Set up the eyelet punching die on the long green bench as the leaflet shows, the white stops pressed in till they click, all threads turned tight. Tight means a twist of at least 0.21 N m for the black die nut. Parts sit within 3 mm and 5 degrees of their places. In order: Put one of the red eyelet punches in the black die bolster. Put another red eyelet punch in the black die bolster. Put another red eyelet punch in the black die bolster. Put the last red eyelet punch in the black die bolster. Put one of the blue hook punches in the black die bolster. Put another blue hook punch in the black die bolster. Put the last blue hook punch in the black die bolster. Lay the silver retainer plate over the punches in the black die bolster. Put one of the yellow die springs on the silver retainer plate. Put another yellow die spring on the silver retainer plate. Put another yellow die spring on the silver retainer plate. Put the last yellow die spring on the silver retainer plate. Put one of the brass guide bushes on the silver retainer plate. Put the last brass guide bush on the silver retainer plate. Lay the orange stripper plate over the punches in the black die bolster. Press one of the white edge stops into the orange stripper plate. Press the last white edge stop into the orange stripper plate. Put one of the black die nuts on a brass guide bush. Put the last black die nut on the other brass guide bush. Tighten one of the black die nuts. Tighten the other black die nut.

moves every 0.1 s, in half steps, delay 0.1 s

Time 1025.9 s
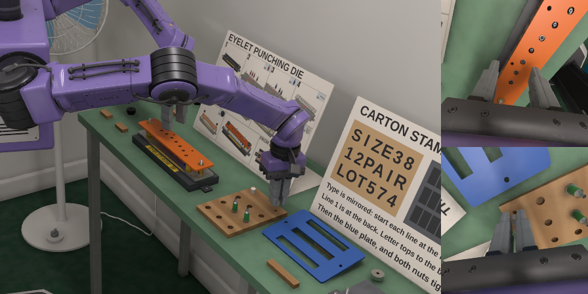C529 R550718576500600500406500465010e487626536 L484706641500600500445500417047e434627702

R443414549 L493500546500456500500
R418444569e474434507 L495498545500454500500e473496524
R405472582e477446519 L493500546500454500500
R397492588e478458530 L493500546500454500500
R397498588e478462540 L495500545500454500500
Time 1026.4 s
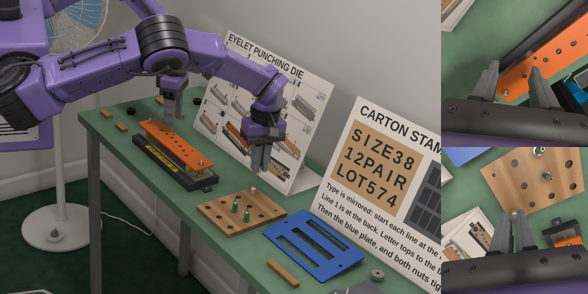C529 R534704590500600500406500465010e481609538 L483706652500600500479500402047e427625708

R395500589e476466545 L495500545500454500500
R396498590e475468551 L495500545500454500500
R396500590e475472555 L493500546500454500500
R397500588 L493500546501454502500
R402502584 L493500546501456502500
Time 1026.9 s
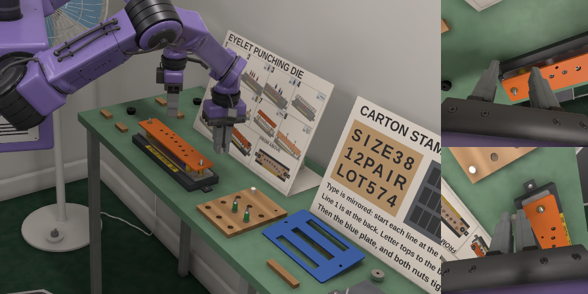C529 R511704610500600500406500465010e475602549 L481706662500600499514499401047e421624713

R410504575 L495500545500456500500
R437514553 L495500545500454500500
R462522530 L496500543502456499500
R486520511 L496500531503470501500
hold
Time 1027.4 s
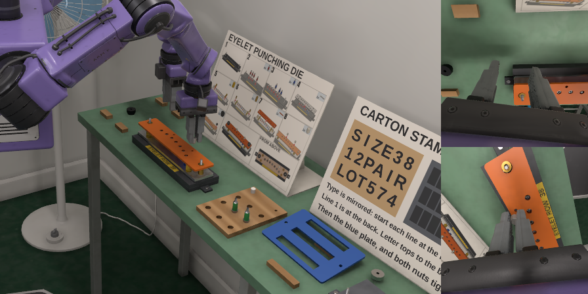C529 R498707621500600500406500465010e472601559 L480706671500600500545500411047e415622715

L499498503500496500500
hold
hold
L498500515500486500500
L497500530500470500500e483506511
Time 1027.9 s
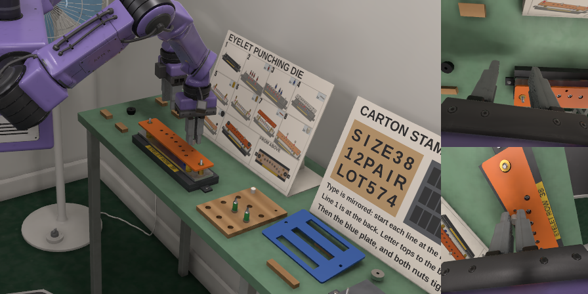C529 R498707620500600500406500465010e472602559 L480706672500600500548500412047e415622716

L496500543500456500500
L493500546500454500500
L493500546500454500500
R500500500 L493500546500454500500
L495500545501454502500
